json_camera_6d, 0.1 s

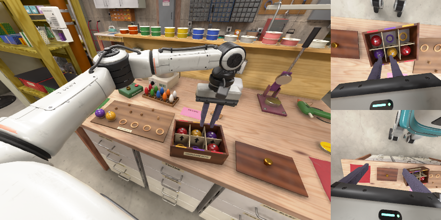R 337 81 112, 0 76 64, -88 -30 36, 128. L 169 55 480, 0 76 65, -98 -11 14, 28. Base. Camera 464, 0 -77 -64
{"right": {"position": [0.337, 0.081, 0.112], "rotation": [-0.468, 0.569, -0.676, -0.884, -0.302, 0.357], "gripper": 0.128}, "left": {"position": [0.169, 0.055, 0.480], "rotation": [-0.181, 0.635, -0.751, -0.983, -0.115, 0.140], "gripper": 0.028}, "base": [0.000, 0.000, 0.000]}

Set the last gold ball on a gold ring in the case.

{"right": {"position": [0.336, 0.080, 0.112], "rotation": [-0.468, 0.569, -0.676, -0.884, -0.301, 0.358], "gripper": 0.128}, "left": {"position": [0.116, 0.041, 0.488], "rotation": [-0.182, 0.633, -0.752, -0.983, -0.117, 0.140], "gripper": 0.031}, "base": [0.000, 0.000, 0.000]}
